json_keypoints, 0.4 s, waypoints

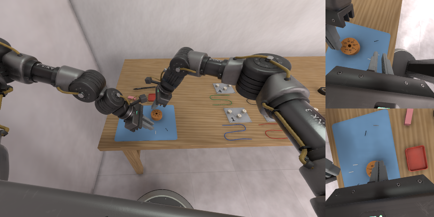R 549 107 859, -7 43 -90, 99 16 0, 1. L 424 99 875, 11 -60 -79, -99 -17 -1, 13. Camera 127 10 1361, 64 8 -77, 12 -99 0
{"right": {"points": [557.1, 54.7, 967.3, 538.7, 104.8, 859.3, 559.2, 108.3, 859.4]}, "left": {"points": [410.7, 171.8, 970.1, 407.6, 96.5, 875.3, 439.7, 102.0, 875.5]}}

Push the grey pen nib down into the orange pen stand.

{"right": {"points": [557.4, 54.0, 960.5, 539.2, 104.2, 852.5, 559.4, 107.6, 852.6]}, "left": {"points": [410.8, 171.7, 970.1, 407.6, 96.4, 875.3, 439.7, 101.9, 875.5]}}
